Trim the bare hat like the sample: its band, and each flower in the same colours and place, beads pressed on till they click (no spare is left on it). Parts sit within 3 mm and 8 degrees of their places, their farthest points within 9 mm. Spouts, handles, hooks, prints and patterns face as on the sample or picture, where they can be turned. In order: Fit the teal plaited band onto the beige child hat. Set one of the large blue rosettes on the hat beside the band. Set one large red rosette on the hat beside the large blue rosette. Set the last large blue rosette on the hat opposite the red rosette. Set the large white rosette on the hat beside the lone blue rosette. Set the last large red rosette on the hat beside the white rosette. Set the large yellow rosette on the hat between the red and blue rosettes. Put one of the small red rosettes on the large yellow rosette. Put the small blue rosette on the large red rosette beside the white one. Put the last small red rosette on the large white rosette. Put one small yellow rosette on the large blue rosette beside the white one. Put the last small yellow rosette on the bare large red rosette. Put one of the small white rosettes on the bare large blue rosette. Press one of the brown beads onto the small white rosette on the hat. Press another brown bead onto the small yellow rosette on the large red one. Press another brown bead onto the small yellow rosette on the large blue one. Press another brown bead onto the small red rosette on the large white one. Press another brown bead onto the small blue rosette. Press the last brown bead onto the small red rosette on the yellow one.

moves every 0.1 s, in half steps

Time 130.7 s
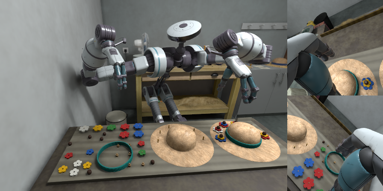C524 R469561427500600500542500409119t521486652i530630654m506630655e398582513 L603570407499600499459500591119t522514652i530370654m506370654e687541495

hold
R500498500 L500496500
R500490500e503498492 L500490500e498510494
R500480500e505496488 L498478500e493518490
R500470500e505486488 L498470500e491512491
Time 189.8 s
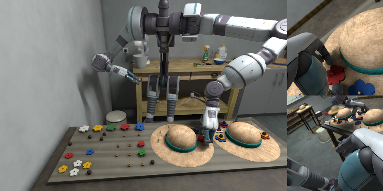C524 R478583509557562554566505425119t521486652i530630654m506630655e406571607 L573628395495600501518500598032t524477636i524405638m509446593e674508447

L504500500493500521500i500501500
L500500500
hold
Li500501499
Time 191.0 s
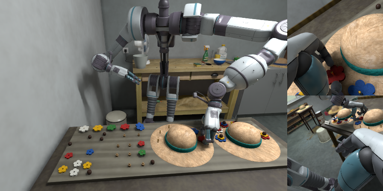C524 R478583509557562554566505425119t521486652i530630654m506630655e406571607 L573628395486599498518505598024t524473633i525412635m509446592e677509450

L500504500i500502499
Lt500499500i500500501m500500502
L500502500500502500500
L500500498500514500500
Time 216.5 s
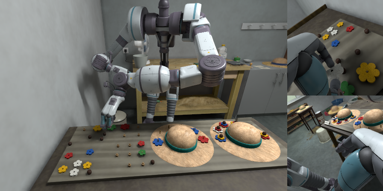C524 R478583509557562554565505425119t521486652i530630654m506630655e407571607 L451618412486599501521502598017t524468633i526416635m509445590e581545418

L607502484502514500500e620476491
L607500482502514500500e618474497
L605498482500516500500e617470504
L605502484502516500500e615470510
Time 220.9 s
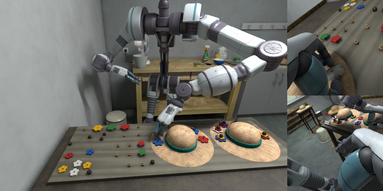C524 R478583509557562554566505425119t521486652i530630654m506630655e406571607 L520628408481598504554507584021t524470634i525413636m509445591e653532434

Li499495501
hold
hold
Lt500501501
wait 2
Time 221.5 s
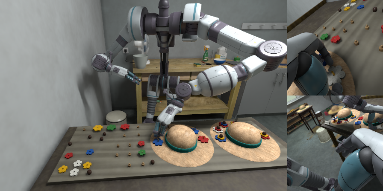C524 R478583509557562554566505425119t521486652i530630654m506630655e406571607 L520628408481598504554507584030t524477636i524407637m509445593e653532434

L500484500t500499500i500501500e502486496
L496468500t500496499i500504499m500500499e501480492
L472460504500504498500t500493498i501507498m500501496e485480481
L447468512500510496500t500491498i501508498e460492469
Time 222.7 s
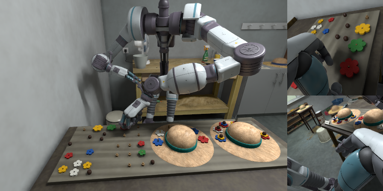C524 R478583509557562554566505425119t521486652i530630654m506630655e406571607 L479623417489599508571502571029t524476633i524408635m509446593e616533417

L466520506
L488506503
hold
L502500502
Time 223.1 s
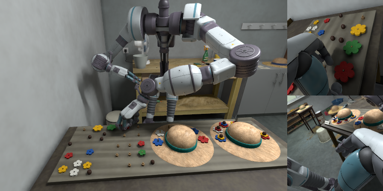C524 R478583509557562554566505425119t521486652i530630654m506630655e406571607 L476624418489599508572502569029t524476633i524408635m509446593e611534416

hold
hold
L488500507t500497500i500503500
L479500514t500499500i500501500
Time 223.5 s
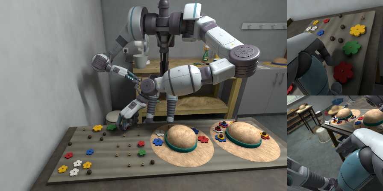C524 R478583509557562554566505425119t521486652i530630654m506630655e406571607 L475624419489599509572502569027t524475633i525409635m509446593e611535416

L475502518t501494499i501506498m500500497
L479502514t500499500i500502500m500500499
L487506509t500498500i500502500
L496510502t500494499i501506499m500500498
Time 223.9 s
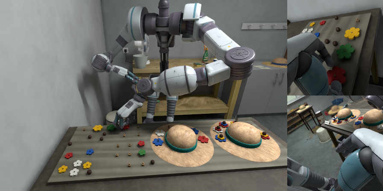C524 R478583509557562554566505425119t521486652i530630654m506630655e406571607 L471625421489599508572502570023t524472633i525412635m509446592e607537416

L502516500t500501500i500501500m500500501
L502520500t500501500i500499500e496506502
L500520500i499496501
L498516500
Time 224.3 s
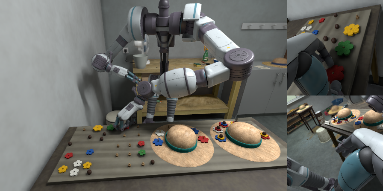C524 R478583509557562554566505425119t521486652i530630654m506630655e406571607 L472629421489599508572502570023t524472633i525412635m509446593e606538417

L498512500
L500504500
hold
hold
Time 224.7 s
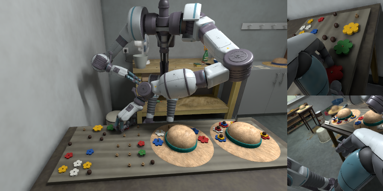C524 R478583509557562554566505425119t521486652i530630654m506630655e406571607 L472630421489599508572502570023t524472633i525412635m509446593e606539417

Lt500499500i500502500
Li500501500
Lt500497500i500502500m500500498
Li500502500m500501496
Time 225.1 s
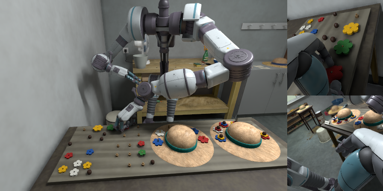C524 R478583509557562554566505425119t521486652i530630654m506630655e406571607 L472630421489599508572502570021t524471633i525413635m509446592e606539417

hold
L500494500t500498500i500502500m500500496
L500486500i500502499m500500496
L500472500t500498499m500500496
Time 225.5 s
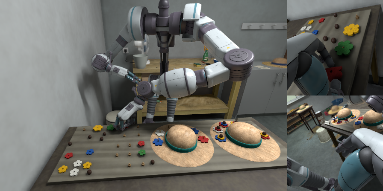C524 R478583509557562554566505425119t521486652i530630654m506630655e406571607 L472628421489599508572502570018t524469633i525415635m509446586e606539417

L500466500i500502499m500500497
L500476500t500498500m500499498
L500492500m500499498
Li500501500m500499499
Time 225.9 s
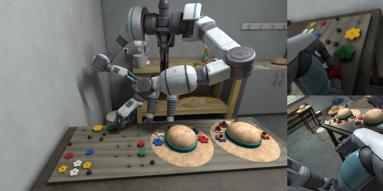C524 R478583509557562554566505425119t521486652i530630654m506630655e406571607 L472624421489599508572502570016t524467633i526416634m509445583e607537416

Lm500500501
L502496500i500500501m500500502
L508484499500504500500t500501500i500499501m500500503e508480493
L520470497500508500500m500500503e521466490
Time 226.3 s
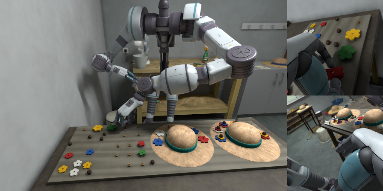C524 R478583509557562554566505425119t521486652i530630654m506630655e406571607 L472622421489599508573502568016t524467633i526416635m509445586e608535416

L546472493500512500500m500500503e548458497
L572484491502514500500m500500503e571460505
L591492489502516500500e587456512
L599496489502518500500m500500502e591454515
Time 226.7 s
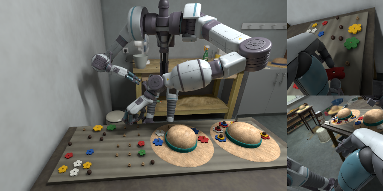C524 R478583509557562554566505425119t521486652i530630654m506630655e406571607 L487619419490599509580502560017t524468633i526416635m509445589e620527416

L601496487500518500500e592452519
L599500487502518500500e586450524
L599502489502518500500e580446524
L599500487502518500500e574442525
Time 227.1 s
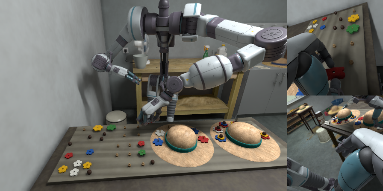C524 R478583509557562554566505425119t521486652i530630654m506630655e406571607 L505618417491599510586503551017t524468633i526416635m509445590e638517421

L599504489502518498500m500500501e566442525
L595502487500516498500e556440524
L581506488500514500500
L566514493502510500500
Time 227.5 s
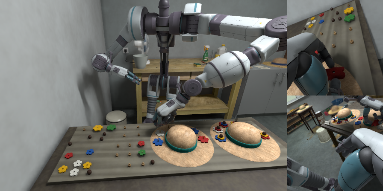C524 R478583509557562554566505425119t521486652i530630654m506630655e407571607 L526620415492599511592503540017t524468633i526416635m509445591e651507426

L536510495
hold
hold
hold
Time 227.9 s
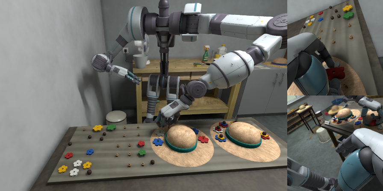C524 R478583509557562554566505425119t521486652i530630654m506630655e407571607 L529621414493599511592502539017t524468633i526416635m509445591e653504427

L509502509
L519506519
L526510526
L524510526
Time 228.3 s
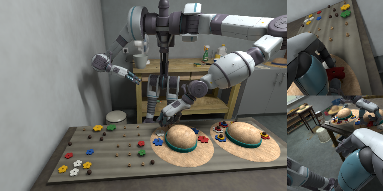C524 R478583509557562554566505425119t521486652i530630654m506630655e407571607 L533622418493599511592502539017t524468633i526416635m509445591e656506430

L515514519
L507518508
L500518500
L498514496
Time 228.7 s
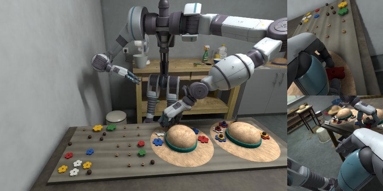C524 R478583509557562554566505425119t521486652i530630654m506630655e407571607 L534625420493599511592502539017t524468633i526416635m509445591e658508432

L498508496
L498506498
L498504498
L498504498
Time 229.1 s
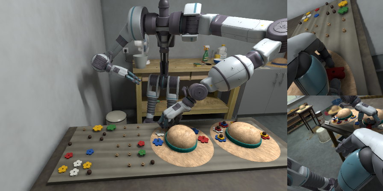C524 R478583509557562554566505425119t521486652i530630654m506630655e407571607 L533626419493599511592502539017t524468633i526416635m509445591e657509431

L500504498
L500504500
hold
hold
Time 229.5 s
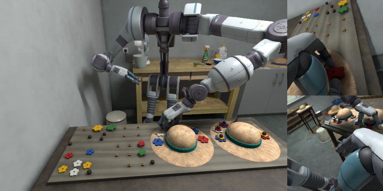C524 R478583509557562554566505425119t521486652i530630654m506630655e407571607 L533627419493599511592502539017t524468633i526416635m509445591e657510431

Lt500499500i500501500
Lt500501500i500499500
hold
Lt499503501i499497501
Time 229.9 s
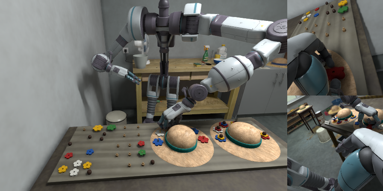C524 R478583509557562554566505425119t521486652i530630654m506630655e407571607 L533627419493599511592502539018t524468633i526415635m509445591e657510431

Lt500506502i499494501m500500502
Lt499508503i498492502
Lt500507502
hold
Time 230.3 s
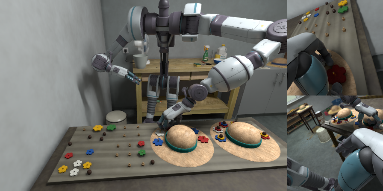C524 R478583509557562554566505425119t521486652i530630654m506630655e407571607 L533627419493599511592502539030t524477636i524407637m509445593e657510431

hold
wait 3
L500482500t500499499i500501500
L494464500t500496499i501504499m500500498
L468458498500494500500t500499500i500501500m500501500e489490489
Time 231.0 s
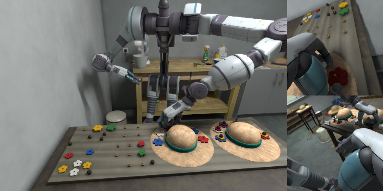C524 R478583509557562554566505425119t521486652i530630654m506630655e407571607 L533623419493599511592502539029t524476635i524408637m509445592e657508431

L436470499500488498500t500496499i500503499m500500498e466518478
L408484497500484498500t500494498i500505498m500500496e446544468
L391490494500482500500t500493498i501507498m500500496e429552465
L387502496500480500500t501494497i501505497m500500496e417558464
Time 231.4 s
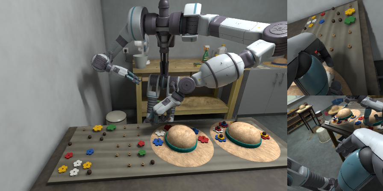C524 R478583509557562554566505425119t521486652i530630654m506630655e406571607 L517619418493599511588501548021t524470634i525413635m509446588e647514425

L387498496498480500500t500505500i499495500m500500505e411556466
L388500498498480500500t500507500i499492500e407554469
L388502498498480502500i499493501m500500505e404554471
L387500496498480502500e398548475
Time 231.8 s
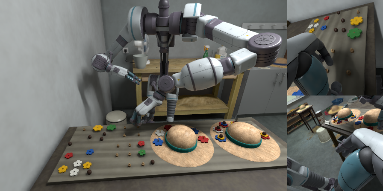C524 R478583509557562554566505425119t521486652i530630654m506630655e406571607 L497619418491599511581501559027t524474633i525409635m509446593e628524418

L387502496498480500500e394546478
L387502496498480500500t500501500e391542484
L385502496498482500500e389540488
L385500496498482500500e387536494
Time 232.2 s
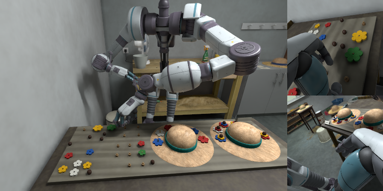C524 R478583509557562554566505425119t521486652i530630654m506630655e406571606 L474619417490599510572501569029t524476633i524407635m509446593e607532414

L388506498498480500500e384536498
L387508496498480502500e384534504
L391514496498480502500e386532510
L408524497498484500500
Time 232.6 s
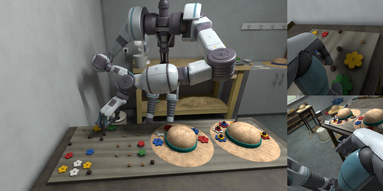C524 R478583509557562554566505425119t521486652i530630654m506630655e406571607 L448620416488599508561501580029t524476633i524407635m509446593e583538415

L430532499498488500500
L462524499
L488512499
hold
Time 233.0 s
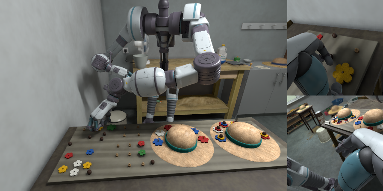C524 R478583509557562554566505425119t521486652i530630654m506630655e406571607 L438624416488599507556501583029t524476633i524407635m509446593e573543417

hold
hold
hold
L490502507t500497500i500503500
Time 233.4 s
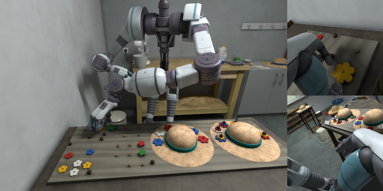C524 R478583509557562554566505425119t521486652i530630654m506630655e406571607 L439624416487599507556501583029t524476633i524407635m509446593e573543417

L481502511t500498500i500502499
L477502514t501494499i501506498m500500497
L479502512t500499500i500502500m499500500
L488506507t500498500m500500501e486500503
